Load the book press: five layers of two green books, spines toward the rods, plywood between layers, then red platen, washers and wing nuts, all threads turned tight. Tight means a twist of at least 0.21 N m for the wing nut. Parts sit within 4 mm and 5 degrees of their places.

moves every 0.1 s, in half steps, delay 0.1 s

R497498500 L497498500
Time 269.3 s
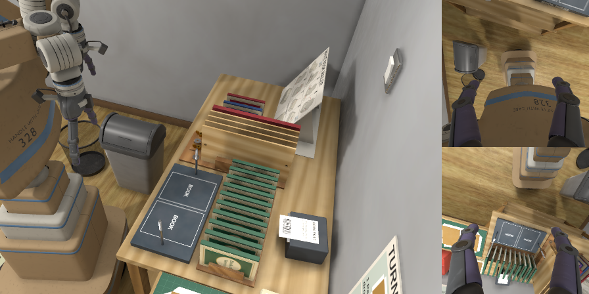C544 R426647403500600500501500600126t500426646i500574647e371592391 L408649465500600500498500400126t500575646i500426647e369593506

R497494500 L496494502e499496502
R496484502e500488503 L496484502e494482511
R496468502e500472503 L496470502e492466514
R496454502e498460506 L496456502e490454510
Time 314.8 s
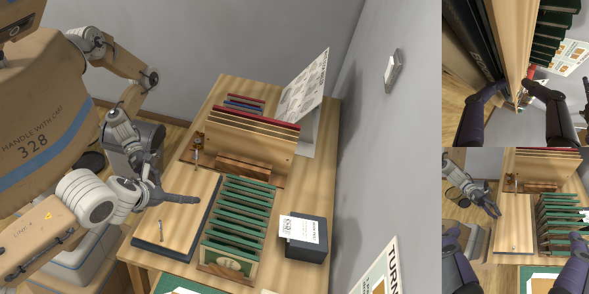C544 R474665379521571568596500471126t500403631i500596632e417627301 L463716417554535423542410488025t500519646i500477646e440676521

R477476441494488488500 L471484508494508485500i500504500
R478476444489476476500 L478468505490512474500i500504500
R484480462478460460500 L496452505488516467500i500504500
R488488483472448448500e487470490 L520438500489520466500
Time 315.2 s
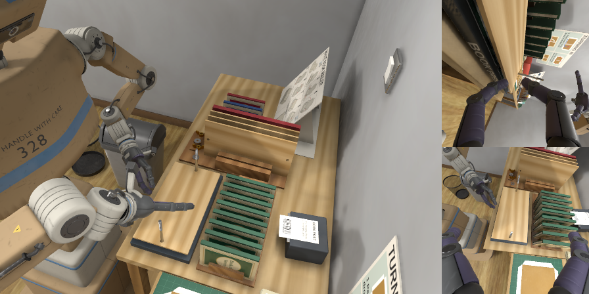C544 R470661367522572566597487482126t500403631i500596632e411624295 L458711418553525419529405490022t500519646i500480646e437677523

R494490495469440440500e492470491 L549430496497520472500
R493492499468438437500 L569428490507520485500
R493492502468436434500 L581426487516520492500
R492494501467438436500 L585426488523518493500
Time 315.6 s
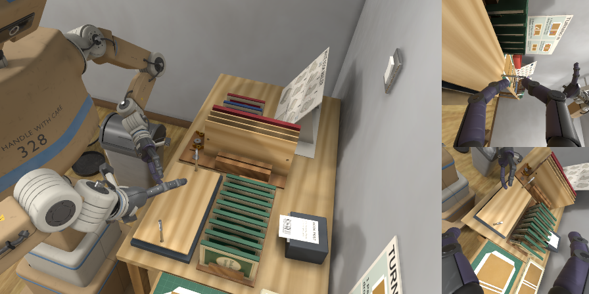C544 R469660366527575560580448529126t500403631i500596632e408618293 L469697417544517412512402487020t500519646i500482646e445666527

R493492499464436436500 L593428492536518487500
R493492499463434440500 L594434497546518483500
R493492499461434443500 L597436503555518479500e558386487
R492492501456432445500 L602440506560518476500
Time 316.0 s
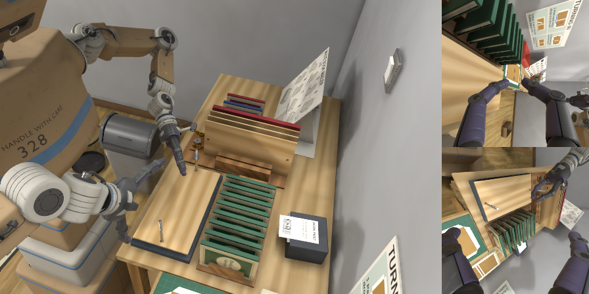C544 R468659366534576555529436571126t500403631i500596632e406616291 L488684415536536414499408461020t500519646i500482646e457646530

R492492501454432446500 L601452508563516475500
R492492501454432446500 L599470507565516475500
R493492499454434449500e498474503 L595500506563516475500
R493494499456436450500e496478502 L593526502563516475500
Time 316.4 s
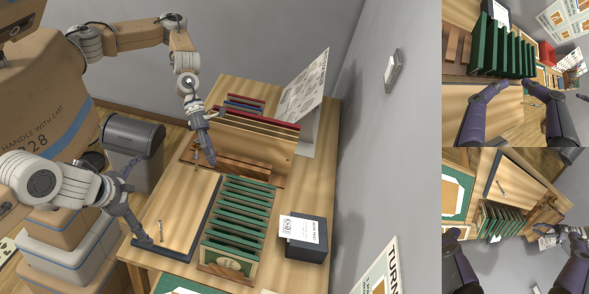C544 R467658366540578548468463587126t500403631i500596632e406611292 L509677417536563431478433429020t500519646i500482646e469627521

R492494501462446458500 L586546501560516476500
R493494499472460468500 L578552501554514476500
R494494501482476481500 L560544501542512482500
R497496500493490492500 L537530501530508488500
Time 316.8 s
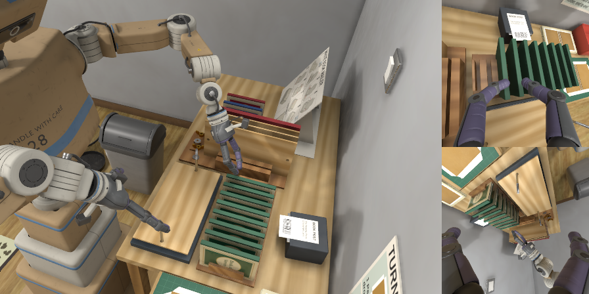C544 R467657366546578543434497575126t500403631i500596632e405608292 L527687419541579455462469413020t500519646i500482646e477620503

L516516500
R497498500500500500500
L497500500501500498500
hold
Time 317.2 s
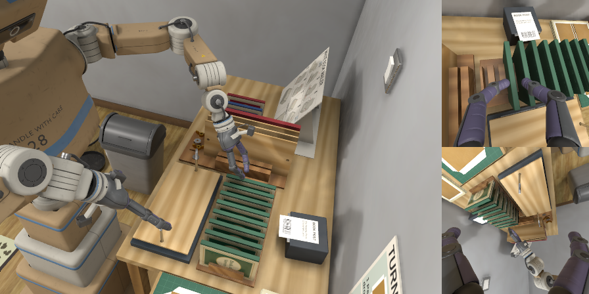C544 R467657366546578543432500573126t500403631i500596632e404608292 L531690419543582461459479411020t500519646i500482646e479620495

hold
L500504500
L504510498
L508520496
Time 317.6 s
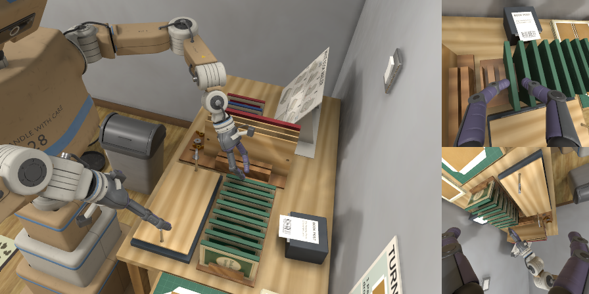C544 R467657366546578543432499573126t500403631i500596632e404608292 L531691419543582461459479411020t500519646i500482646e479620495

L514528496
L518530494
L518530494t500494499i500504500
L511520496
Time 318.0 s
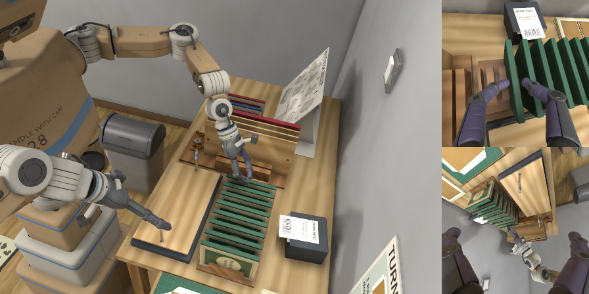C544 R467657366546578543432499573126t500403631i500596632e404608292 L535697417543582461459479411020t500519646i500482646e480623492

L505514497t500495500i500504500
Lt500496500i500505500
Lt500496499i500507498
Lt500485492i500522489
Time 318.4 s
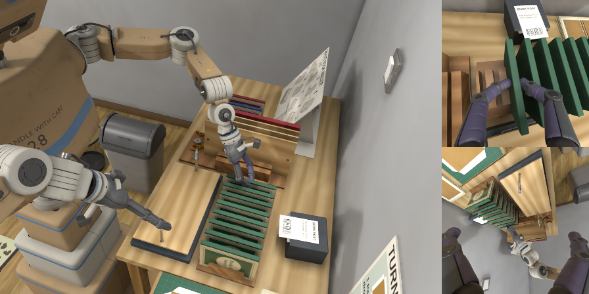C544 R467657366546578543432499573126t500403631i500596632e404608292 L536700417543582461459479411011t500514646i500486647e480626490

Lt500475485i500536477
Lt500472483i500539473
L497496500i500539474
L497496500500500500500
hold
L497490500
L497478500
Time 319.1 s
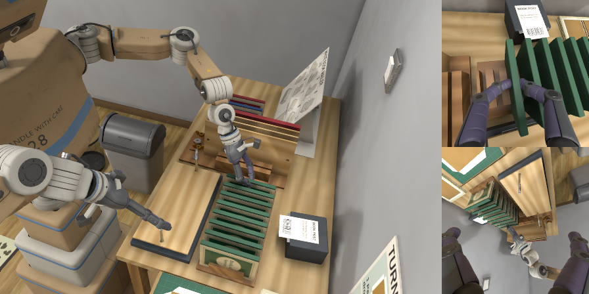C544 R467657366546578543432499573126t500403631i500596632e404608292 L536700417543582462459480411007t500511645i500488645e480626490

L496456499
L493434499
L488414499496502502500
L482402496493506505500
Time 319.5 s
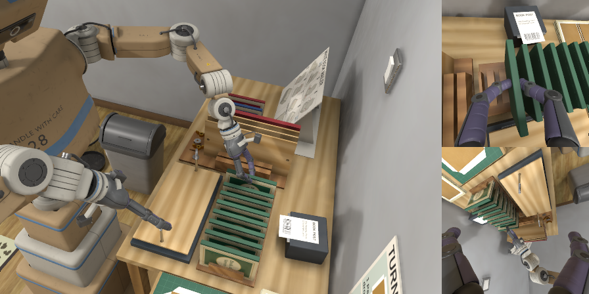C544 R467657366546578543432499573126t500403631i500596632e404608292 L536693417543582462459480411007t500511645i500488645e480622491

L474402495491508505500
L466404491488510509500
L453414486483514512500e489462524
R498496503 L438436482478518515500e490484533
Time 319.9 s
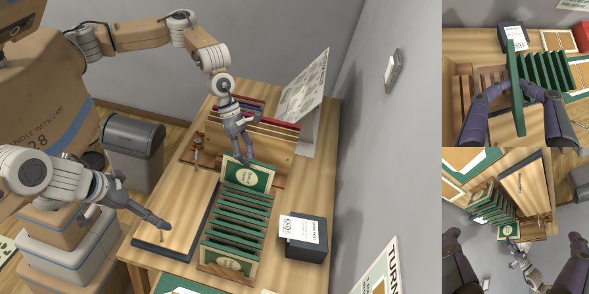C544 R467657366546578543432499573126t500403631i500596632e404608292 L531673415538581455456473415007t500511644i500488645e478613495

R500496516 L420458475470524519500
R508496535 L411482474464528523500
R514498557 L403494472463530524500
R519498576498498499500 L398500471460532525500
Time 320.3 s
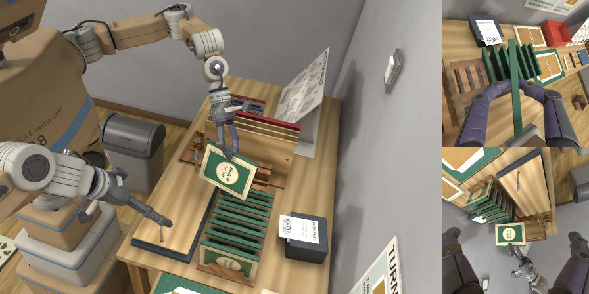C544 R468657369546578543432499573126t500403631i500596632e407607294 L516664410520574435448452429006t500510644i500487646e476613504

R519496576 L401500470460532525500
R516496561 L407500473463530524500
R509496537 L422498477470524519500
R500498516 L441498481476518514500
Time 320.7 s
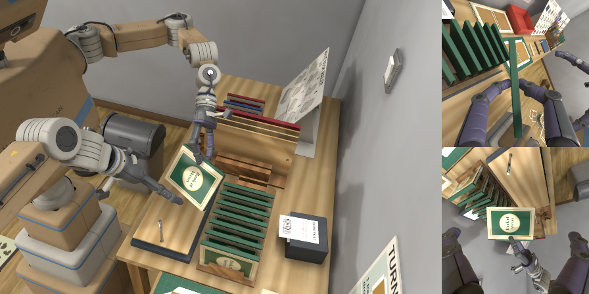C544 R472657383545578543431500573126t500403631i500596632e417605305 L496664404494555417446428456006t500510644i500487646e474624512

L463498486484512510500
L482498494
hold
hold
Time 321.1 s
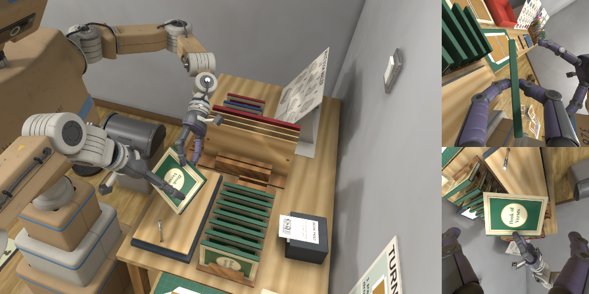C544 R472657386546578543431500573126t500403631i500596632e418605307 L488664401483545412449420469006t500510644i500487646e473629513

hold
hold
R504508508496504502500t500501501i500499501
R512522517492506504500 Lt500475486i500540473
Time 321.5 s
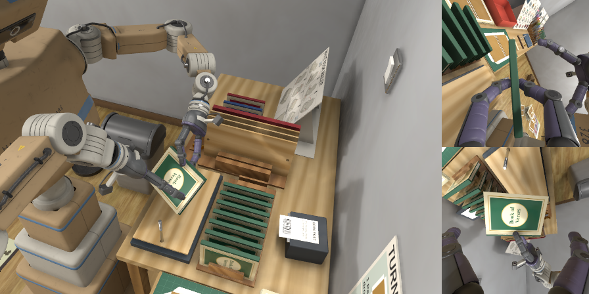C544 R472657386546578543431500573126t500403631i500596632e418605307 L488664401482545412449420469006t500510644i500487646e473629513

R523540529489508504500
R531550535486510504500t500501500e540502572
R529550531488510503500
R523542523492506501500t500508506i500495503
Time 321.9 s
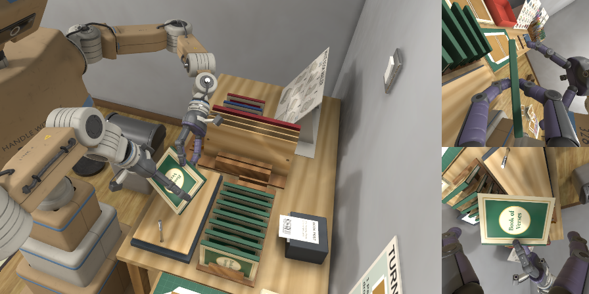C544 R477665391545582535435503576126t500404632i500595633e425605317 L488664401482545412449420469006t500510644i500487646e473629513

R514530514496504502500t500512509i500489507
R508516506t500511509i500489507
R500506503t500504503
Ri500498501
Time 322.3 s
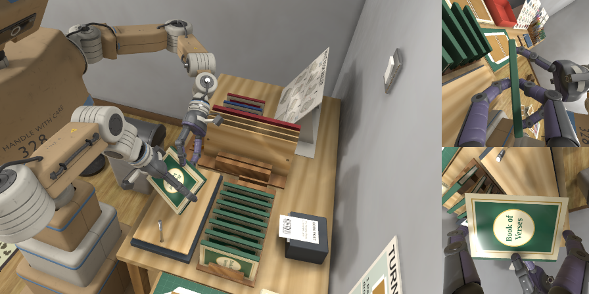C544 R482672394544584530438505578126t500414639i500588638e428607325 L488664401482545412449420469006t500510644i500487646e473629513

Rt500505502i500490504
Rt500512505i500482507
Rt500517507i500476509
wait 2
Lt500487494i500523489
Lt500499500i500501500
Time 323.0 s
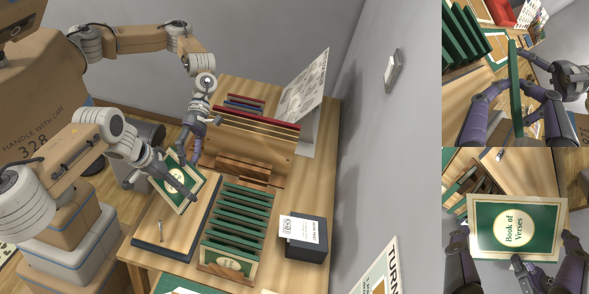C544 R482672394545584530438505578126t500415640i500585639e429607325 L488664401482545412449420469007t500511644i500487646e473629513

Lt500502500i500498500
Lt500504500i500496500
Lt500507500i500495500
Lt500508500i500494500
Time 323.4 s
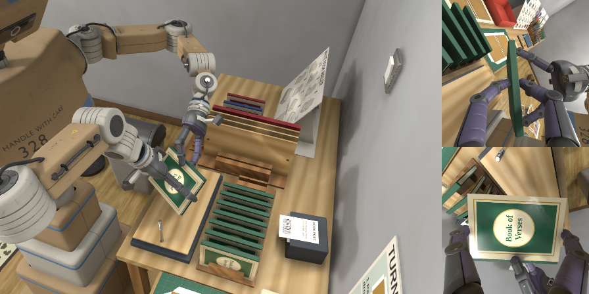C544 R482672394545584530438505578126t500415640i500585639e429608325 L488664401482545412449420470012t500513645i500484646e473629513

Lt500506501i500495500
Li500498500
L497498500
L498494506
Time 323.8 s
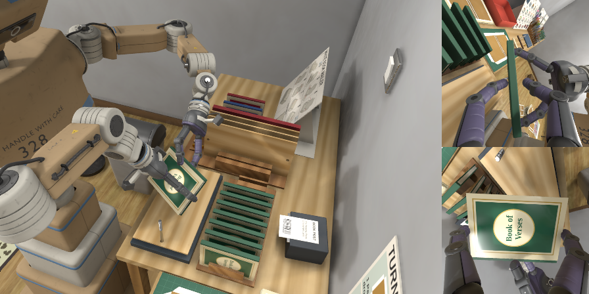C544 R482672394545584530438505578126t500416640i500585639e429608325 L488664401482545412449420470026t500521646i500479646e473629513

L501488518
L504478531
L505464542
R497496498502504501500 L505446545
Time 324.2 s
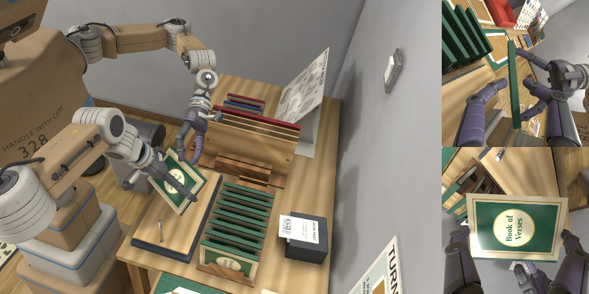C544 R482672394545584530438505578126t500416640i500585639e429608325 L489662405483545412449420469026t500521646i500479646e472628516

R497498498505514507500 L509438537502498497500t500497499i500504499
R496502499512530514500 L517444526508494493500t500489496i500516494
R496506499520550523500 L530470514517488488500t500495499i500507498
R496508499525566533500 L544510502528478484500t500488496i500517493
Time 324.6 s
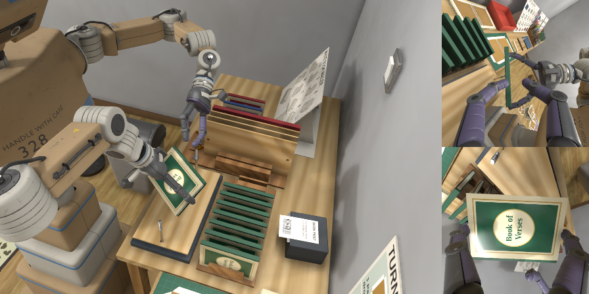C544 R481673394543585529446499584126t500416640i500585639e429608326 L492652413486547413448422467018t500518645i500483645e469623521

R494510498529576538500e509508525 L557544496536472477500t500501501i500500501e521470460
R493510499531580542500e505498522 L566566494539468473500t500505503i500492504e525472449
R492508497530578539500e504492518 L567574492541466471500
R494508498530582539500e502490514 L570578489544462471500t500505502
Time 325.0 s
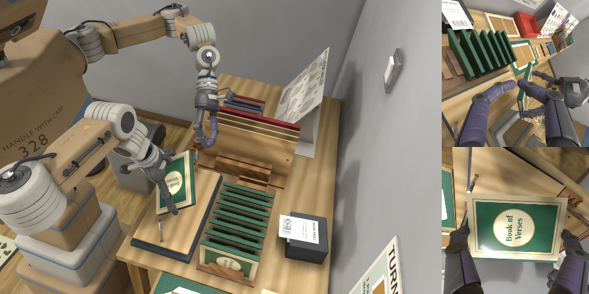C544 R481676394534590526497473596126t500415640i500585639e431610330 L504659413507565425446439442006t500513644i500491643e472617515

R492510497526582538500e502490517 L567578489542464472500
R494510498522584537500e505492527 L563576488537470473500
R494510498516584535500e505494532 L554574489530476478500
R494510501511588534500e506496538 L545568492520484485500
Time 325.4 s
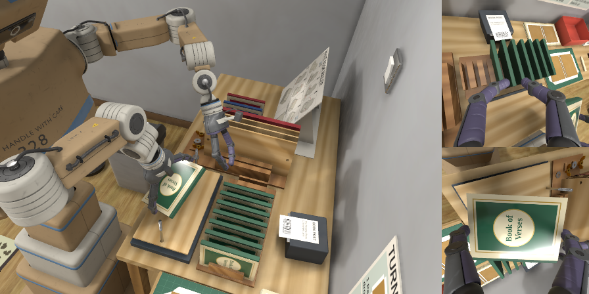C544 R480679394524593526558465573126t500415640i500585639e431608333 L519676412535579450454468417019t500518646i500482647e478615499

R493508499510586533500e505492539 L529556492509492492500
R493508499508588535500e505496542 L519542495504496495500
R494512498508584532500 L509526495
R493520499506580531500 L504512495
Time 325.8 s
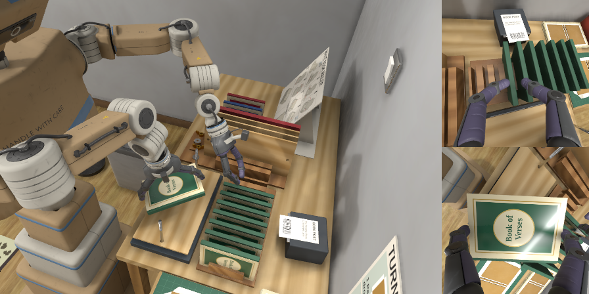C544 R479681394515597521596481521126t500416640i500585639e432606341 L527688411544581460458479411020t500518646i500482647e480619489

R494534498506562525500
R494552498505542517500
R496570499501522508500
R496584499500510503500
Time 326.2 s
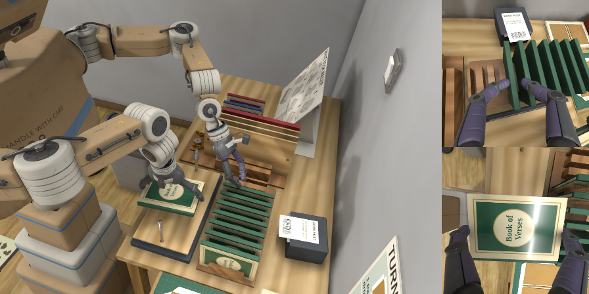C544 R479689394506598520597499475126t500416640i500585639e434613345 L528690410545580461459480411020t500518646i500482647e480620488

R496586499
R497584498
R497568498
R497548498
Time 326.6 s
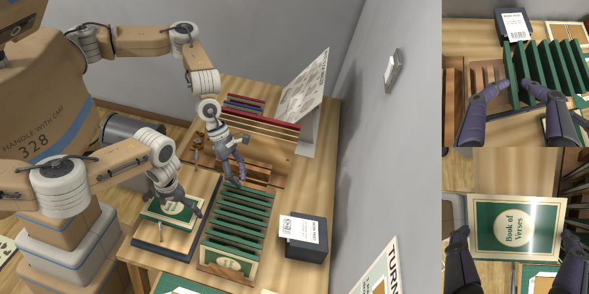C544 R479707394505598520596501471126t500416640i500585639e435625347 L528690410545580461459480411020t500518646i500482647e480620489

R496526499
R496510499
hold
hold
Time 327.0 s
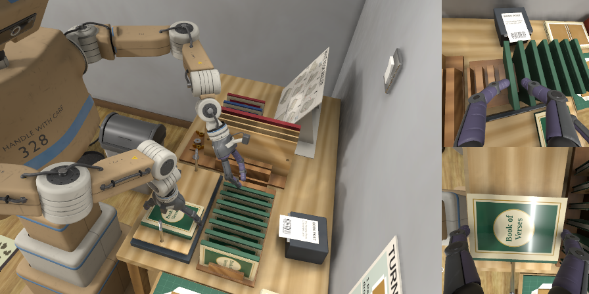C544 R479715394505598520596501471126t500416640i500585639e434630348 L528690410545580461459480411020t500518646i500482647e480620489

hold
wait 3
R494494498
hold
hold
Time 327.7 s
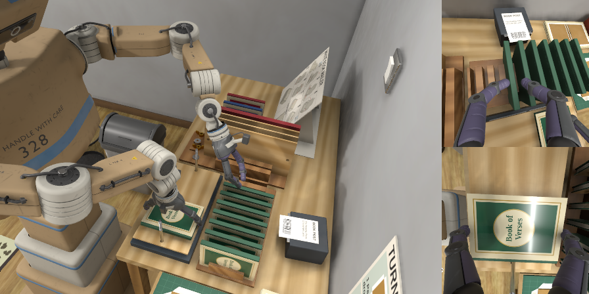C544 R478714394505598520596501471126t500416640i500585639e434630347 L528690410545580461459480411020t500518646i500482647e480620489

R497496498
L496496499
Ri500479508 L497496498
R496498499 L500500497
R496502499 L505508497
R496506499 L511518496
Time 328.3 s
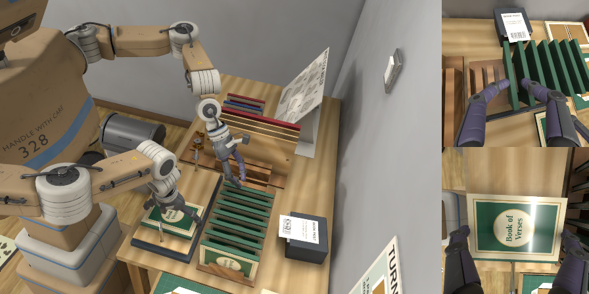C544 R479714394505598520596501471126t500416640i500585639e434630347 L528690410545580461459480411020t500518646i500482647e480621488

R494508498502498501500 L515526494
R494506498 L518528494
R496504499503500500500t500512505i500484507 L518528494t500495500i500505500
R496502499t500504502i500495503 L512518494
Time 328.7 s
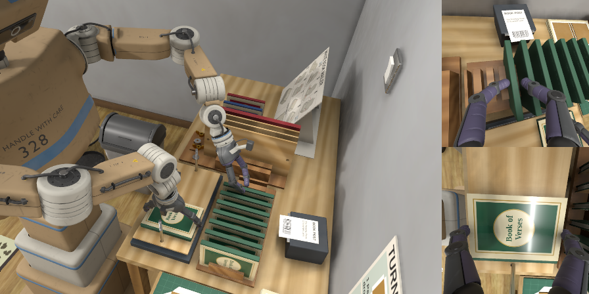C544 R478716394505598521596502472126t500416640i500585639e434631348 L531696409544581461459480411020t500518646i500482647e481624486

Rt500499499i500501499 L505512497t500495500i500505500
Rt500496498i500503498 L501504498t500495500i500505500
Rt500495496i500504497 Lt500494498i500509497
Rt500491493i500508495 Lt500483491i500524487
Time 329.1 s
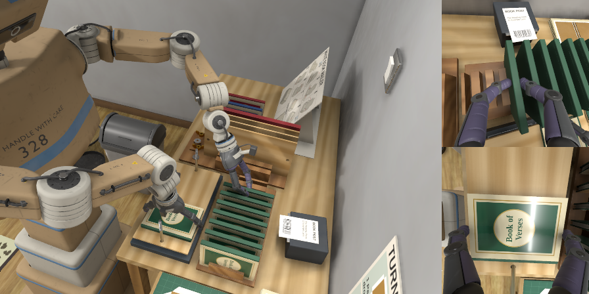C544 R478717394505597522596501471126t500414639i500588638e434632347 L534699408545580461458480411011t500514647i500486647e481626484

Ri500506496 Lt500473484i500537475
Rt500496497i500503498 Lt500471482i500540472
Rt500499499 Li500539474
hold
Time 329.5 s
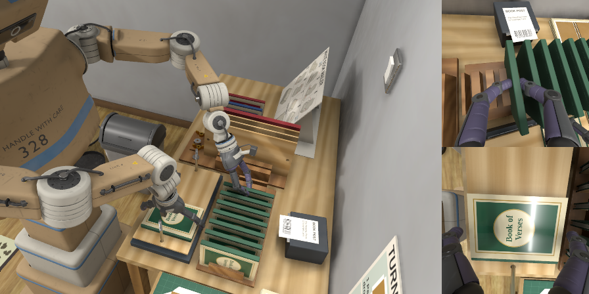C544 R478717394505597522596501471126t500406632i500594634e434632347 L534699409545580461459480411007t500512645i500489645e481626484

L497496498
hold
R496494499 L496494499
R497486498 L496484499
R495476496 L496468499
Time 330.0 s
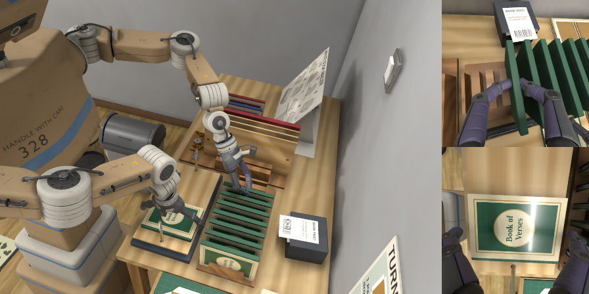C544 R478717394505597522596501472126t500406632i500594634e434632347 L534699409545581461459480411007t500512645i500488645e481626484

R494458495 L496442499497500500500
R493440492t500498498i500503498 L492422501496500502500
R495420493 L483404505489500504500
R494408495 L475400509482500506500
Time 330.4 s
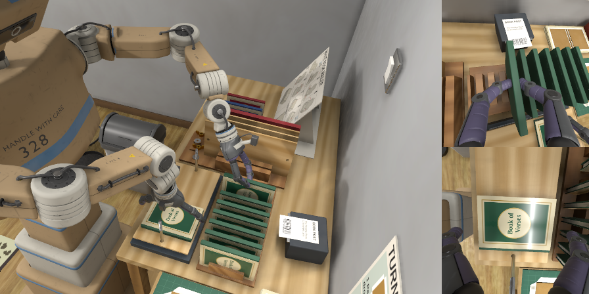C544 R478707393505597522596501472126t500405631i500595633e434627344 L533688409544580459459478412006t500511645i500488646e480621486

R494398495502500501500 L468404515474500507500
R495396496506500499500e493430487 L461416517469500511500
R495400491515500497500e486436453 L448440520459500513500
R491408483529500492500e478462414 L439468523449500516500t500474485i500540473
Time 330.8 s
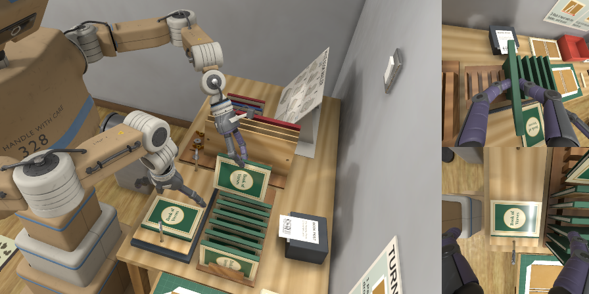C544 R478687393506597524596501471126t500404630i500596633e434615341 L526669411540573444461459418006t500510644i500488646e478615498

R487420474544500489500e468506376 L431496530442502518500
R488424470556500483500e455544363 L427508531438502520500
R488430467560500481500 L421518532436500520500
R489436471560502481500 L421518532434500519500
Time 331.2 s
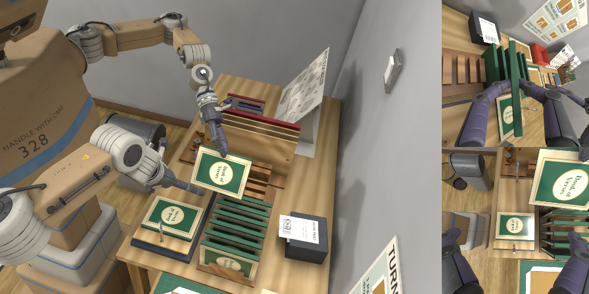C544 R477670389515583553596500471126t500404630i500596633e427614318 L512669417532550420469426441006t500511644i500488646e469626521

R495452493551502484500 L423516533435500518500
R504472518540500488500 L426518533437500519500
R512494543526500493500 L428518533438500517500
R516510554 L434516529442500515500
